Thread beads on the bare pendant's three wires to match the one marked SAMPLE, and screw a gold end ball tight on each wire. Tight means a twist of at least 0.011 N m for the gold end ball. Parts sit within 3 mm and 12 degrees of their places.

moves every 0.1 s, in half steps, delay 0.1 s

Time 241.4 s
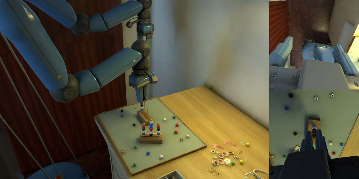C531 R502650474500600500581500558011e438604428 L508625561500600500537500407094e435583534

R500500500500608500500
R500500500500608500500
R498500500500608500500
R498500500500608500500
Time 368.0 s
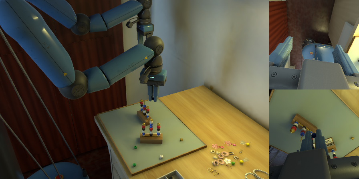C531 R512643468500600501596500473010e444602428 L508625561500600500537500407094e435583534

R476486499500464500500
R480490499500466502500
R484492499500466502500
R490494500500464500500
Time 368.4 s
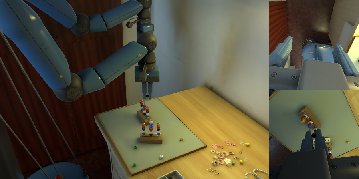C531 R507640468500600500600500501010e441603427 L508625561500600500537500407094e435583534

R492496500500464500500
R492498500500466500500
R494498500500466500500
R498500500500474500500
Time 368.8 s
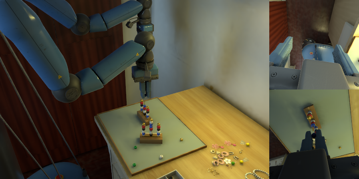C531 R505640468500600500596500528010e440603427 L508625561500600500537500407094e435583534

R500500500500486500500
R500500500500494500500
hold
hold
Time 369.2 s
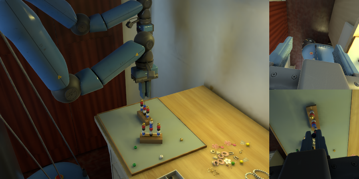C531 R505640468500600500591500541010e439603427 L508625561500600500537500407094e435583534

R498512500
R498522500
R500522500
R500516500
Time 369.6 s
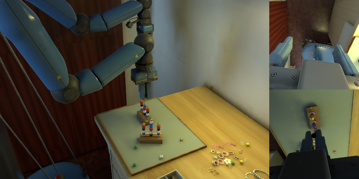C531 R505643468500600500591500541010e439604426 L508625561500600500537500407094e435583534

R500516500
R500518500
R500522500
R500522500
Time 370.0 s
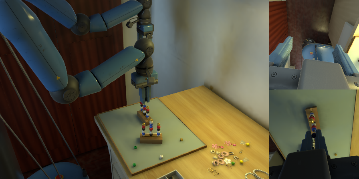C531 R505646468500600500591500541010e438604426 L508625561500600500537500407094e435583534

R500516500
R500508500500498500510
hold
hold
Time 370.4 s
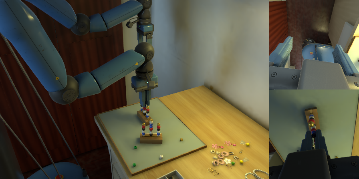C531 R505650468500600500591500541010e438604426 L508625561500600500537500407094e435583534

hold
hold
hold
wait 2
R498482500
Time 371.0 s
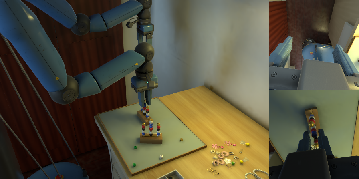C531 R505650468500600500591500541020e438604426 L508625561500600500537500407094e435583534

R500462498
R504444494
R513440486
R534460459
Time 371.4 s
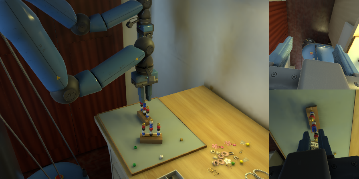C531 R505643467500600500591500541020e439604426 L508625561500600500537500407094e435583534

R555484428
R559502412
R555512406
R546522404
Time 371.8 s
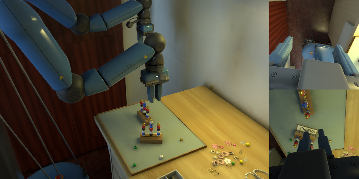C531 R515638453500600500591500541020e445602424 L508625561500600500537500407094e435583534

R536532403
R522544403
R507552404
R491562412
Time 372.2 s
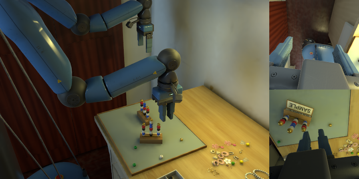C531 R523645432500600501591500541020e446602417 L508625561500600500537500407094e435583534

R477568421
R472560437
R472548455
R481530475
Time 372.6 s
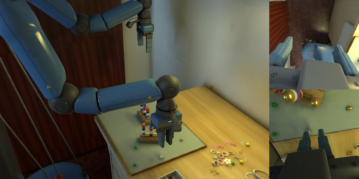C531 R520658414500600501591500541020e440605412 L508625561500600500537500407094e435583534

R490514490
hold
hold
R500500500
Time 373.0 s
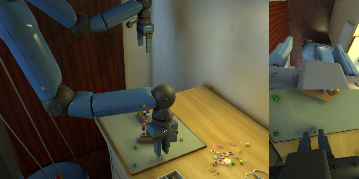C531 R517663411500600500591500541020e437605412 L508625561500600500537500407094e435583534

hold
R500502500
R500512500
R500524500
R500524500
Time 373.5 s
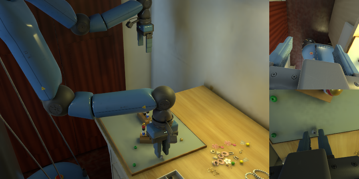C531 R517666411500600500591500541020e437605412 L508625561500600500537500407094e435583534

R500518500
R500512500
R500506500
R500502500
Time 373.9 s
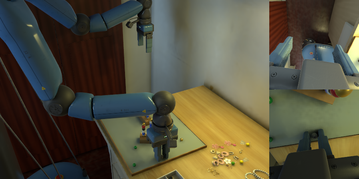C531 R517669411500600500591500541020e437605412 L508625561500600500537500407094e435583534

hold
hold
R500500500500502500488
hold
R500498500500500500500
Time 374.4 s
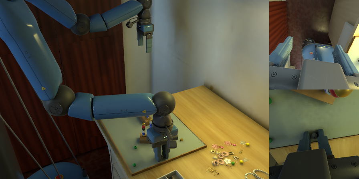C531 R517669411500600500591500541020e437605412 L508625561500600500537500407094e435583534

hold
hold
hold
R500496500
R500482502
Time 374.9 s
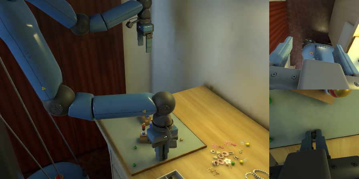C531 R517669411500600500591500541012e437605412 L508625561500600500537500407094e435583534

R500462504
R501436518
R505416538
R504414558
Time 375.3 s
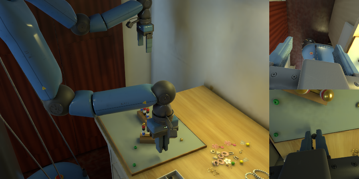C531 R518658414501600500591500541012e437605412 L508625561500600500537500407094e435583534

R501424576
R497438590
R493452596
R484464601
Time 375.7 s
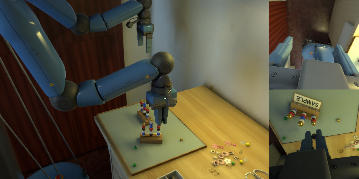C531 R518642431501600500591500541012e441604416 L508625561500600500537500407094e435583534

R476474603
R468486603
R462498599
R463504581
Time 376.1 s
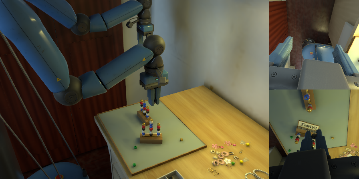C531 R511638457500600499591500541012e442603424 L508625561500600500537500407094e435583534

R468506563
R476508543
R483506525
R489502514
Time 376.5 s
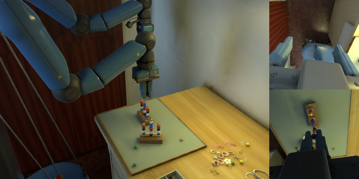C531 R505639467500600500591500541012e440603427 L508625561500600500537500407094e435583534

R496500506
hold
hold
R500514500
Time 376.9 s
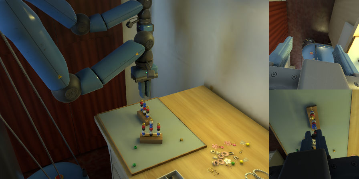C531 R505639468500600500591500541012e440603427 L508625561500600500537500407094e435583534

R500526500
R498522498
R500514500
R500516500
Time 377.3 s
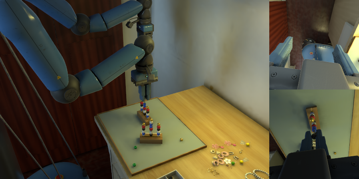C531 R504644468500600500591500541012e439604427 L508625561500600500537500407094e435583534

R500520500
R500516500
R500508500500500500514
R500504500500500500508
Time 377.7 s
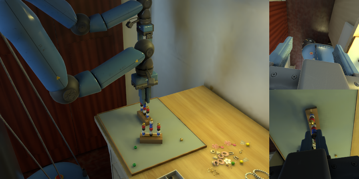C531 R505647468500600500591500541012e438604426 L508625561500600500537500407094e435583534

hold
R498498500
hold
hold
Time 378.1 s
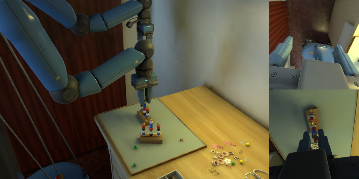C531 R504647468500600500591500541020e438604426 L508625561500600500537500407094e435583534

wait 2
R500484500
R502470498
R512466488
R523472475
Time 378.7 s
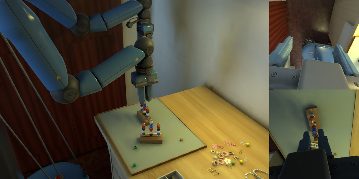C531 R505643467500600500591500541020e439604427 L508625561500600500537500407094e435583534

R542494455
R558518440
R562536436
R560544436
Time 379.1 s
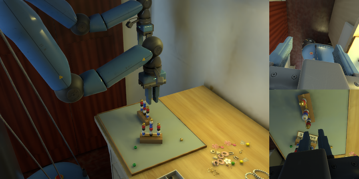C531 R514643459500600500591500541020e443603425 L508625561500600500537500407094e435583534

R560546436
R560546438
R558548440
R556548442
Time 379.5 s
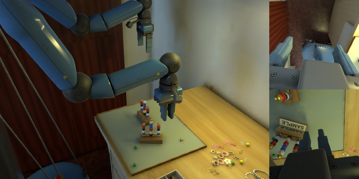C531 R527653445499600500591501541020e451600422 L508625561500600500537500407094e435583534

R546538452
R533526465
R519516481
R508506492
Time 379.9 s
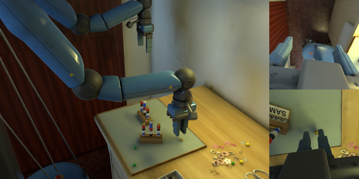C531 R537662434499600500591501541020e459596420 L508625561500600500537500407094e435583534

hold
R500500498
hold
R500500500
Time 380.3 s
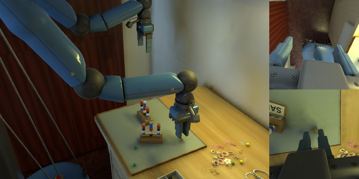C531 R538663433500600500591500541020e460596419 L508625561500600500537500407094e435583534

hold
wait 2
R500498502
hold
R500498500
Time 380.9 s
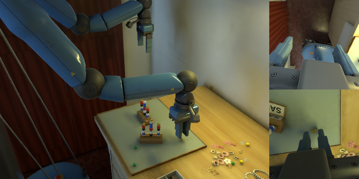C531 R538663433500600500591500541020e460596420 L508625561500600500537500407094e435583534

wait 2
R500514500
R500526500
R500526500
R500518500
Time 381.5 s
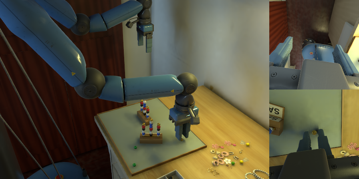C531 R539666433500600500591500541020e461596420 L508625561500600500537500407094e435583534

R500512500
R500508500
hold
R498500500
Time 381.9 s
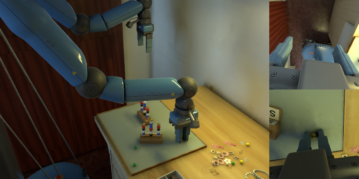C531 R539669433500600500591500541020e461595420 L508625561500600500537500407094e435583534

R498498500500500500488
hold
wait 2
R500500500
hold
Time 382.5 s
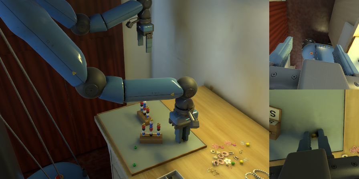C531 R539669433500600500591500541020e461595420 L508625561500600500537500407094e435583534

hold
hold
R498498500
R494486504
R488472512
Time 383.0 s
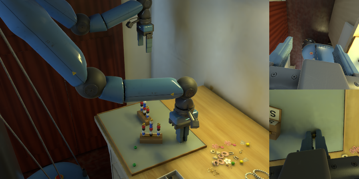C531 R538668433500600500591500541011e461595420 L508625561500600500537500407094e435583534

R471458531
R450450550
R440448562
R438448564
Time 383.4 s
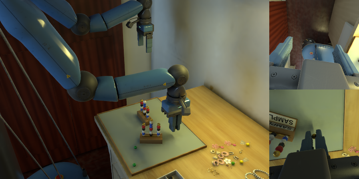C531 R529657443500600500591500541011e451600422 L508625561500600500537500407094e435583534

R436448564
R436450566
R438452566
R442456560
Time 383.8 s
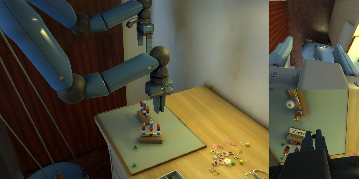C531 R516647456501600500591500541011e445602424 L508625561500600500537500407094e435583534

R448466550
R460474541
R473482527
R483488517
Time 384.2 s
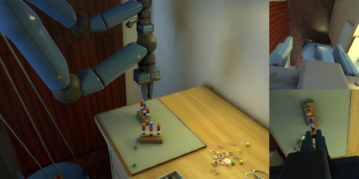C531 R506640466500600500591500541011e440603426 L508625561500600500537500407094e435583534

R490494510
R496498506
R498500502
hold
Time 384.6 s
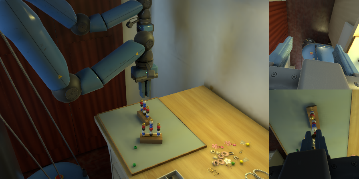C531 R505639468500600500591500541011e440603427 L508625561500600500537500407094e435583534

hold
hold
R500514500
R500524500
R498520500
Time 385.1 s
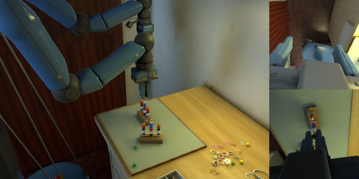C531 R505641468500600500591500541011e439603427 L508625561500600500537500407094e435583534

R500512500
R500508500
R500506500500506500500
R500504500500544500500
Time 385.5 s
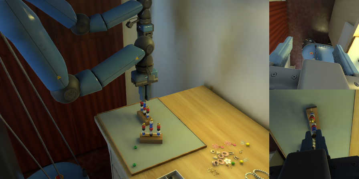C531 R505644468500600500592500540011e439604427 L508625561500600500537500407094e435583534

R500502500500584500500
R500502500500600500500
R500502500500604500500
R500502500500604500500
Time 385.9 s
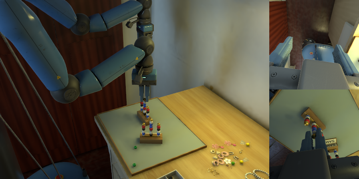C531 R505644468500600500598500480011e439604427 L508625561500600500537500407094e435583534

R500502500500604500500
R498502500500604500500
R498502500500604500500
R500502500500604500500
